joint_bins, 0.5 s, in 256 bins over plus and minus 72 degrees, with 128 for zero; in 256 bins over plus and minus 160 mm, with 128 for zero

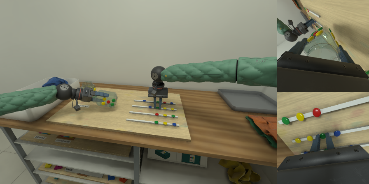R joints 106 12 -109 85 -74 78 -119, 808 122 838, 0 -4 -100, -14 99 -4, 19. L joints 103 89 -108 117 144 -29 -17, 699 425 900, 55 -76 -34, 43 61 -67, 100. Torso joints 475. Camera 148 34 1265, 85 27 -45, 31 -95 0

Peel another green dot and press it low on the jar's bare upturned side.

127 121 139 123 136 129 116 0 128 128 128 128 128 128 128 208 128
